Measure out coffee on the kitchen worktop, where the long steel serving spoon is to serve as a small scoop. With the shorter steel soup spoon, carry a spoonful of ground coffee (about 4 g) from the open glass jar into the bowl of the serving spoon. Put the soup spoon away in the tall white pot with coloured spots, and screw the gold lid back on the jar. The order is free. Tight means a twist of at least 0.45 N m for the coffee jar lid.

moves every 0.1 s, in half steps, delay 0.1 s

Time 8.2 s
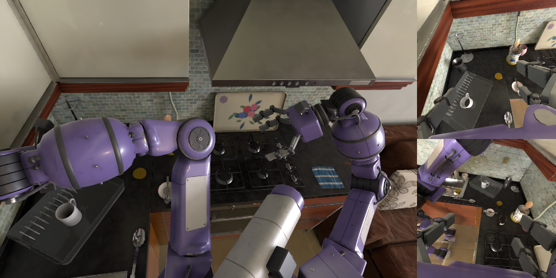C549 R552623352422562495495503600128e649651333 L419625332490571569597493522128e498598328

hold
R501506502501500502500 L501500502499500503500
R503514503501502504500 L505500507498502507500
R507528506505504509500 L512500515496504512500
R511544511510504515500 L519500521493504520500
R513560517512506521500 L523502526491506527500
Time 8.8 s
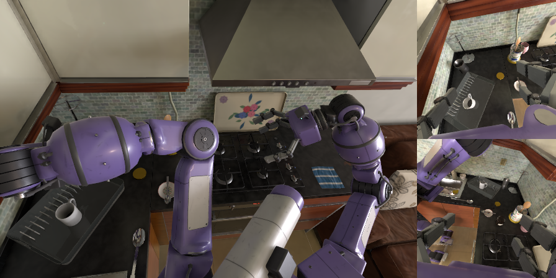C549 R553626352419559497497500600128e653654331 L420625334487572568598498521128e501600330

R516570520514508525500 L526502529492508529500
R516576520514508525500 L524500529492508529500
R513576518514508525500 L524500529490506530500
R513572518514508525500 L524502529490506530500
R515564516512508521500 L521502528491506527500
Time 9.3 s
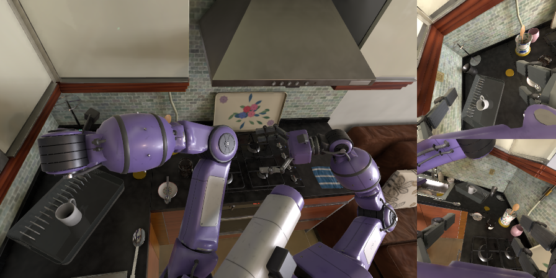C549 R557647358408537511506486599128e666677316 L427626342470572563595529513128e515611336

R511548511508506516500 L517502521493506520500
R505532507504504509500 L511500513497504514500
R501518504501502504500 L505500507498502507500
hold
R500500500500500500500
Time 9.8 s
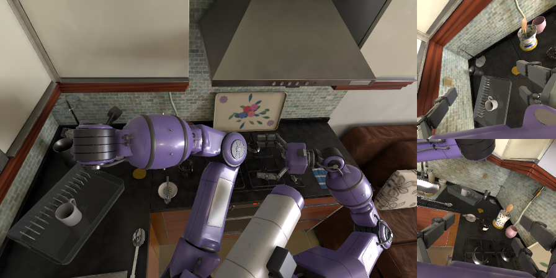C549 R559657360405526517512481597128e668693306 L430626346462570561590543508128e523620339

R500500500
hold
R500502500 L500498500
R498502501 L500496500
Re497500499 L500492500e500496500
Re498498494 L500488500e498494501
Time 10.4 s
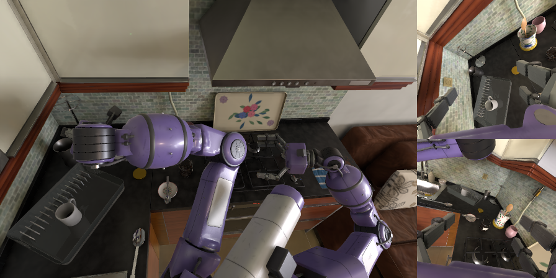C549 R559657360405526517512481597128e668693306 L430626346462570561590542507128e523620339

Re499496492 L499484498e496492501
R500502500e498494490 L499482498e496488501
R500502500e498492488 L500478500e497484499
Re499492487 L500476500e499482498
Re499490485 L500474500e499480498
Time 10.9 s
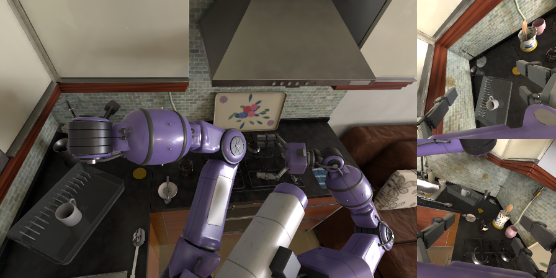C549 R559657360405526517512481597128e668692304 L430621346462570561590543508128e522616339

Re498488484 L500468500e499476498
Re496488484 L500466500e499472498
Re495488482 L500466500e499472496
Re497484482 L500462500e499470496
Re497484482 L500460500503500501500e499468496
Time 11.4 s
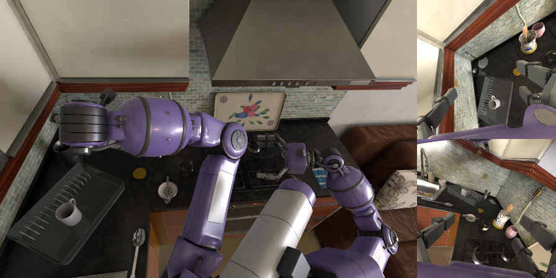C549 R559657360405526517512481597128e667689300 L430612346462570561590542508128e521609338

R500502500e495484482 L500458500e500466496
Re495482481 L500456500500500500500e498464494
Re495482481 L500456500e498462494
Re495482481 L499456498e498462494
R500502500e495480481 L500454500e500462494
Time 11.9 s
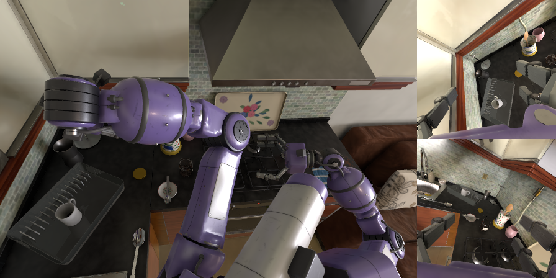C549 R559657360405526517512481597128e666684295 L430600346462569561590543508128e521599337

Re493480481 L500454500e499460492
Re493480481 L502456499e500462494
Re493478481 L500458500e500464494
Re493478481 L500460500e502464493
Re491478482 L500464500e502466493
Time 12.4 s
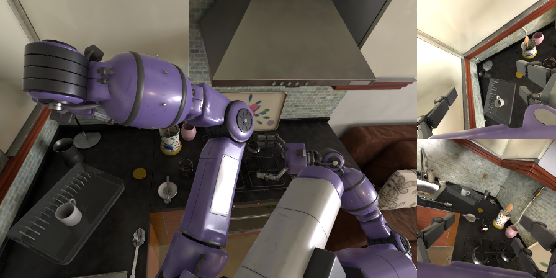C549 R559657360405526517512481597128e664679289 L430587346462569561590543508128e521589335

Re490476480 L500462500e501466491
Re490474480 L499460498e503462490
Re488474481 L499460498e502464489
Re488474479 L500464500e504468488
Re486472480 L500468500e506468487
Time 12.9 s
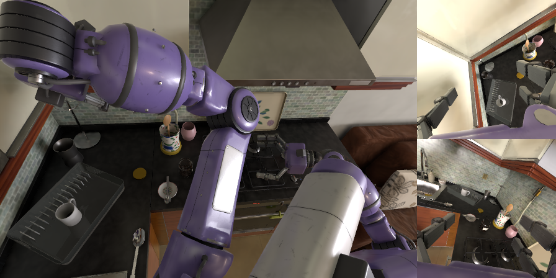C549 R559657360405526517512481597128e661673284 L430577345462569561590543508128e521579332

R500500500e486470480 L500470500e507470485
Re487474483 L500472500e505474485
Re489480487 L501478502e504480488
R502500499e492484490 L501482502e501486491
R500496500e493484492 L501482502e501486491
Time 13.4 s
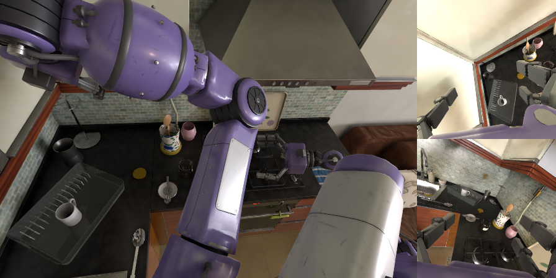C549 R559658360405526517512481597128e657666279 L430569346462569561590543508128e522571328

R500496500e493486494 L500486500e499490492
R500496500e497490497 L500490500
Re497494499
L501498502
L498498501500500500500
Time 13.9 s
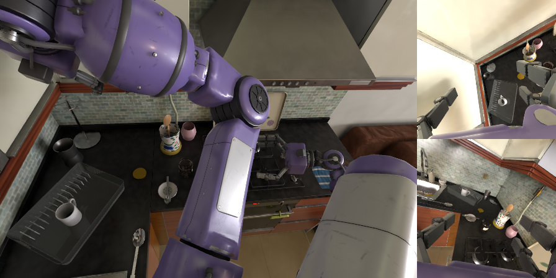C549 R559657360405526517512481597128e655663277 L430566346462569561590543508128e522569327

L500500500
hold
hold
L504498499497498503500
L508498499494496507500e522506496
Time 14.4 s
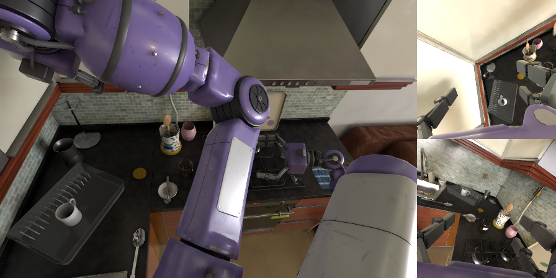C549 R559657360405526517512481597128e655663277 L430566346462570561590543508128e522569327

L515498499492494514500e543510490
L523496498488492520500e548524490
L528496496483490522500e542546497
L529496497481488524500e528566506
L527498498481488524500e519578510
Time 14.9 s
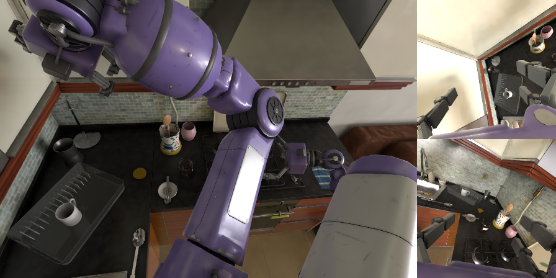C549 R559657360405526517512481597128e655663277 L435566346449569551583556508128e532576325

L528500500481488524500e519572504
L527494498483490524500e522560496
L528498496483490524500e516564498
L528498496483488524500e512566498
L527498498481488524500e504566499
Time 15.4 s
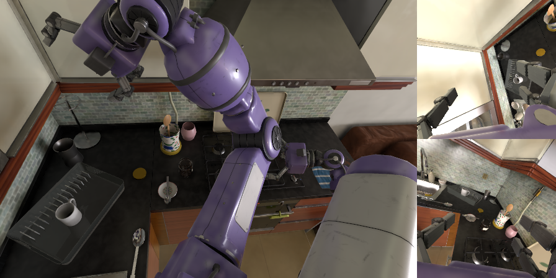C549 R559657360405526517512481597128e655663277 L442565345431563535568573506128e537595326

L525496499483490522500e505556496
L523500498484490519500
L518498497491492514500
L510500498495496508500
L504500499497498503500
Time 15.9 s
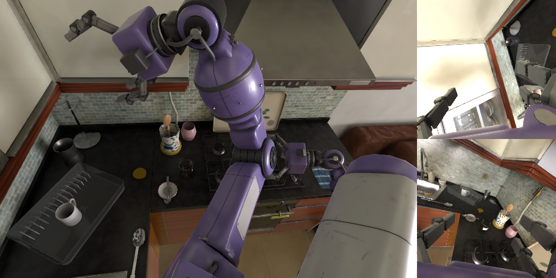C549 R559657360405526517512481597128e655663277 L450565345415550518551586499128e539609324

L500500500
L500500500500500500500
hold
L500498500
L498496501501500502500
L495492498501500504500e489504504
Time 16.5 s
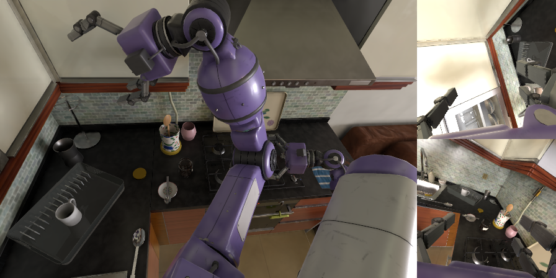C549 R559657360405526517512481597128e655663277 L450565344414549517549587499128e540610324

L491486493502500506500e478510509
L486478491506500510500e466514513
L483470489506500515500e457520516
L484464487505500519500e445524519
L486456486506500526500e434530519
